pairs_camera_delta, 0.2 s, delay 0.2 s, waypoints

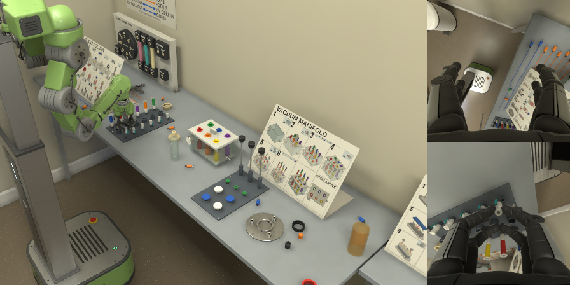R -417 -80 2089, -6 68 73, -95 18 -25, 7, tips 18 -11 146, 18 12 146, -18 7 144, -18 -5 144. L -1028 -497 2302, 0 82 57, 54 -48 69, 126, tips 18 74 147, 18 -74 147, -18 -74 147, -18 74 147. Base. Camera 1204, 0 -82 -58

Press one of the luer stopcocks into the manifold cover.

R: position x=+48 y=-20 z=-3 rotation rx=-0.1 ry=+0.0 rz=+0.0 grip=-7 thumb thumb_x=+0 thumb_y=+9 thumb_z=-4 index index_x=+0 index_y=-13 index_z=-6 middle middle_x=+0 middle_y=-7 middle_z=-3 ring ring_x=+0 ring_y=+7 ring_z=-3 | L: position x=+0 y=+0 z=+0 rotation rx=+0.0 ry=+0.1 rz=+0.1 | base forward=+0 left=+0 turn_left=+0.0
